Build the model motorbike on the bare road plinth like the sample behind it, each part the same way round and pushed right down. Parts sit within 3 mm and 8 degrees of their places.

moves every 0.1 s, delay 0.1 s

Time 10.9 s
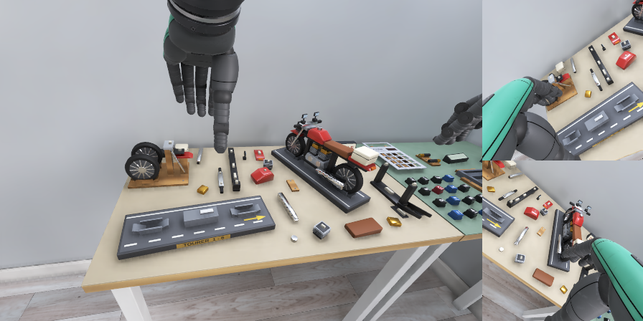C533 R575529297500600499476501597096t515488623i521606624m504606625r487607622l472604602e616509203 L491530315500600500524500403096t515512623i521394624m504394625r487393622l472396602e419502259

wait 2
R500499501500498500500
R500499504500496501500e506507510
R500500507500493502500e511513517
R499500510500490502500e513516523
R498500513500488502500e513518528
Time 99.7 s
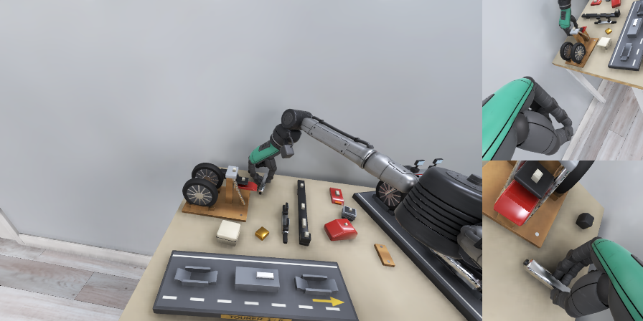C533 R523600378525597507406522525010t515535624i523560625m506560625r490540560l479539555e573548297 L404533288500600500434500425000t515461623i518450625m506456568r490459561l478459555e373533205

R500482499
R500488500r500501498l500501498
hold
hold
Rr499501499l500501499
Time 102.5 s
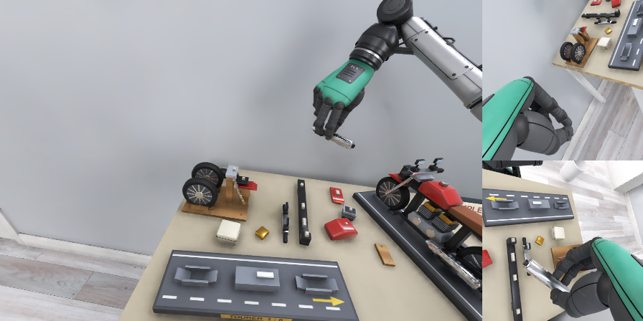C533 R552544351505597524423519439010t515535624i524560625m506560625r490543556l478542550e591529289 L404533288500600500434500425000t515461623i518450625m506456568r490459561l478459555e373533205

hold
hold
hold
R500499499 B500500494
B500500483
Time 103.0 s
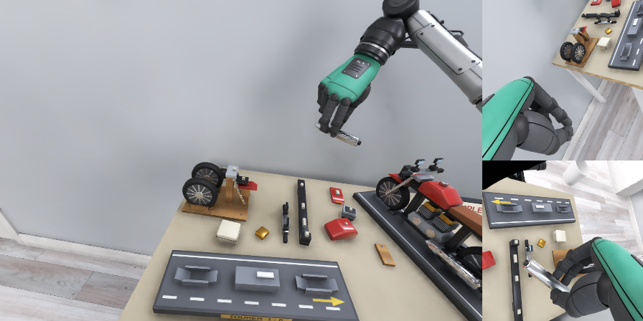C533 R552543350505597523424519438010t515535624i524560625m506560625r490543556l478542550e591529290 L404533288500600500434500425000t515461623i518450625m506456568r490459561l478459555e373533204

B500500471
B500500461
B500500451
B500500442
B500500434
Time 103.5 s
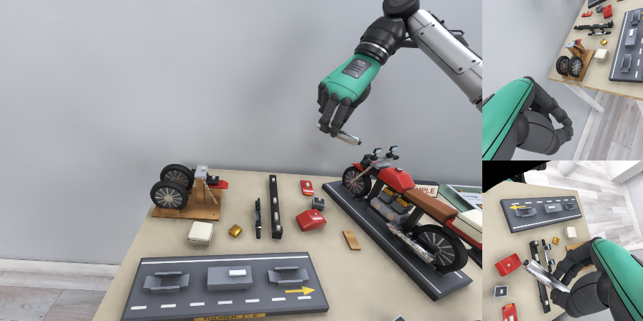C533 R552543350505597523424519438010t515535624i524560625m506560625r490543556l478542550e591529289 L404533288500600500434500425000t515461623i518450625m506456568r490459561l478459555e373533205

B500500428
B500500424
B500500422
B500500422
B500500424
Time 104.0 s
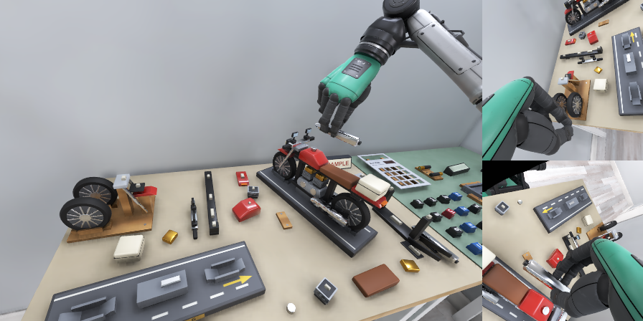C533 R552543350505597523423519438010t515535624i524560625m506560625r490543556l478542550e591529289 L404533288500600500434500425000t515461623i518450625m506456568r490459561l478459555e373533205

B500500428
B500500433
B500500440
B500500448
B500500458
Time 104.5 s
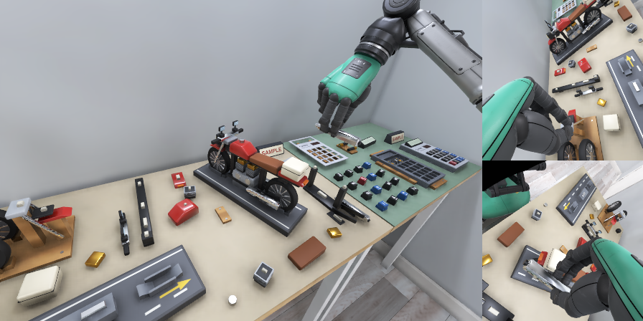C533 R552543350505597523423518438010t515535624i524560625m506560625r490543556l478542550e589529290 L404533288500600500434500425000t515461623i518450625m506456568r490459561l478459555e373533203

B500500469
Rt502516495 B500500481
B500500492
hold
hold
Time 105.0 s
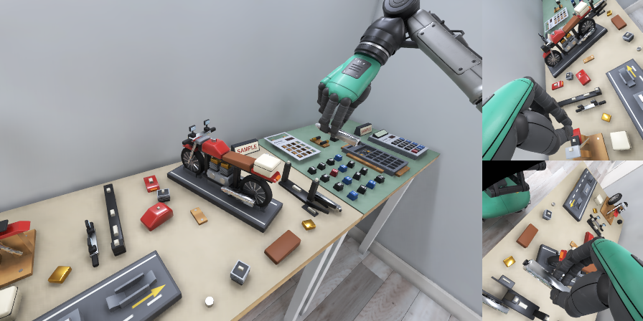C533 R552543350505597523423519438010t515535624i524560625m506559625r490543556l478542550e591529289 L404533288500600500434500425000t515461623i518450625m506456568r490459561l478459555e373533205

R500509500
R501519500
R502530500
R502538499
R501545499
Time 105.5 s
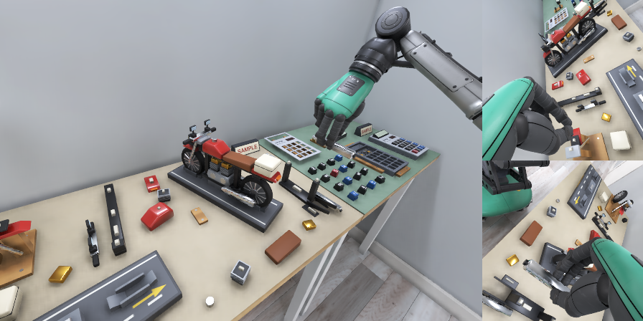C533 R552558350505597523424519438010t515535624i524560625m506559625r490543556l478542550e595535287 L404533288500600500434500425000t515461623i518450625m506456568r490459561l478459555e373533205

R501547500501501500500
R502544500e511513492
R501537500
R501528499
R501521499
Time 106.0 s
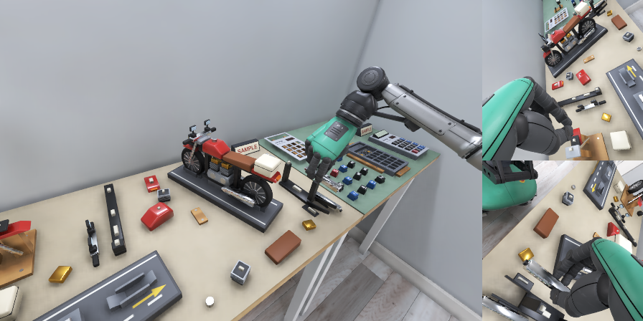C533 R553577350505597524423519439010t516535624i524560625m506559625r490543556l478542550e600542283 L404533288500600500434500425000t515461623i518450625m506456568r490459561l478459555e373533205

R501511500
hold
hold
hold
hold
R500511500499500499500
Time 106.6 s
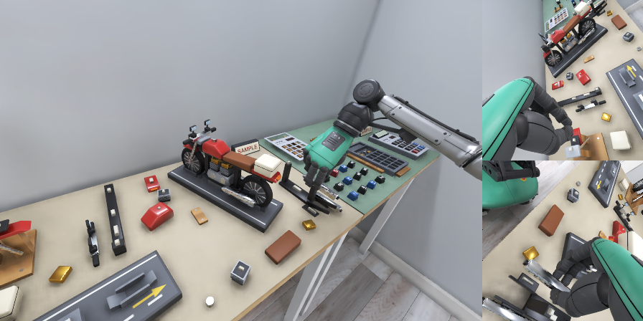C533 R553580350505597524423519439010t515535624i524560625m506559625r490543556l478542550e600544283 L404533288500600500434500425000t515461623i518450625m506456568r490459561l478459555e373533205

R501522500
R501528500
R501527500
R500525499
R500520499
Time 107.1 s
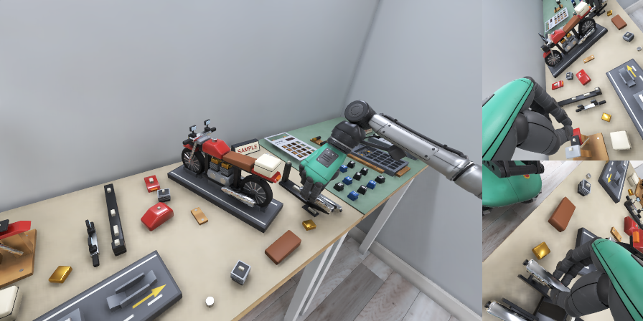C533 R553595350506597523423519439010t516535624i524560625m506559625r490543556l478542550e600548282 L404533288500600500434500425000t515461623i518450625m506456568r490459561l478459555e373533205

R500511499
R500503500
R500500500
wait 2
R500501500500499499500
R499502500
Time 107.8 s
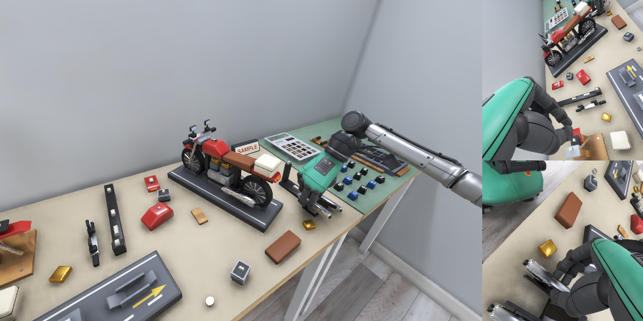C533 R553597350506597523424519438010t516535624i524560625m506559625r490543556l478542550e600549282 L404533288500600500434500425000t515461623i518450625m506456568r490459561l478459555e373533205

R499502500
R500503499
R500503499
R500503500
R500503500
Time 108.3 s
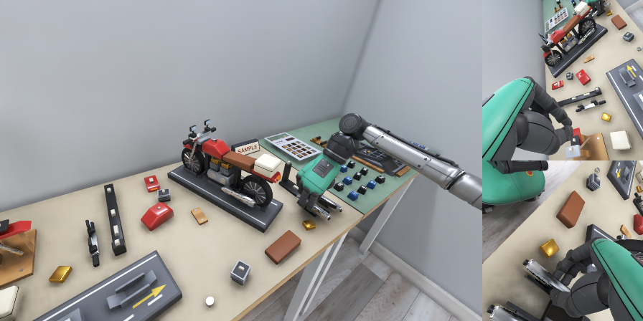C533 R553599350506597523424520438010t516535624i524560625m506559625r490543556l478542550e600550282 L404533288500600500434500425000t515461623i518450625m506456568r490459561l478459555e373533205

R500503500e500497501
hold
hold
hold
R500500500t501519493i498489496m500491496
R500499500t501515495i499492497m500493497
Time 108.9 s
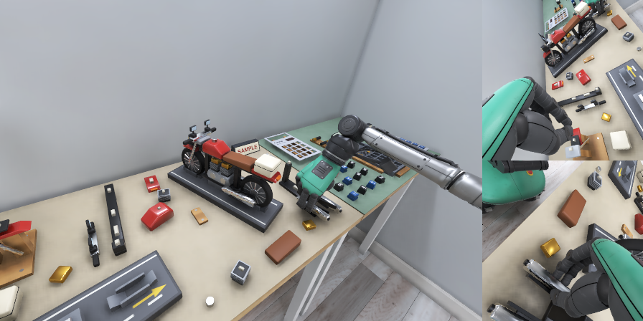C533 R553599350506597523424520438010t515534624i524560625m506559625r490543556l478542550e600549282 L404533288500600500434500425000t515461623i518450625m506456568r490459561l478459555e373533205

Rt500505499i500497499m500497499
Rt500499500i500501500m499500500
Rt500499500i500502500m499501500
Rt500498500i500502500m500502500
Rt500498500i500503500m500503500
Rt500495500i500504500m500505500r500499501l500499501
Ri500503500r500499502l501497503
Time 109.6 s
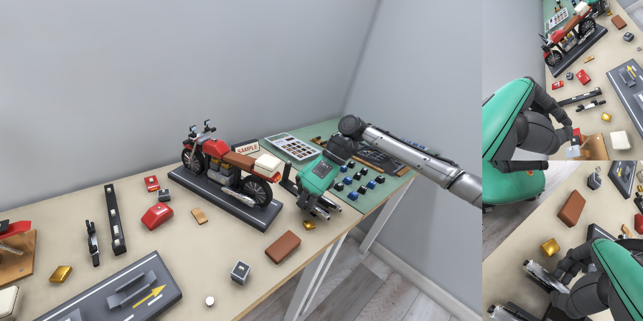C533 R553599350506597523424520438018t515530625i524564625m506563626r490543556l478542551e600549282 L404533288500600500434500425000t515461623i518450625m506456568r490459561l478459555e373533205

Rr500498506l500499504
Rt500499500m501501500r500499504l501499503
R500498499r500499507l501499506
R500491499r500499505l501499504
R500484500498500500500t500504500i500498501m500496500r500499504l500500504
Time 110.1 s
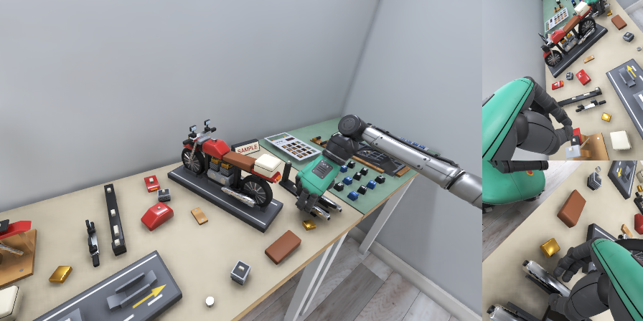C533 R553597350506597523424520438023t515527625i524565625m507566626r490541564l479539558e600548282 L404533288500600500434500425000t515461623i518450625m506456568r490459561l478459555e373533205

R504488500488502502500t500506500i500496501m500494500
R507495500480504503500t500506500i500495500m500494500
R504499500485503502500t500505500i500493500m500494500
Rt500505500i500493500m500494500
Rt500505500i500493500m500494500
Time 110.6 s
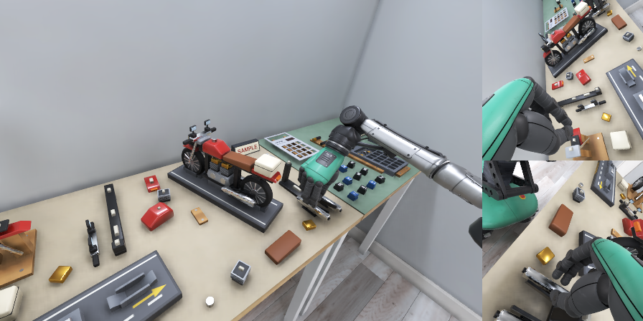C533 R554594349504600502421504439009t515534625i524559626m507558626r490540566l478539559e593548287 L404533288500600500434500425000t515461623i518450625m506456568r490459561l478459555e373533205

Rt500505499i500492499m500494499
Rt500505499m500495499
Rt500504500i499498500m500499500
R501500500t500505499i499498499m499498499
Rt501512495i498493497m499494497r500500497l501500498
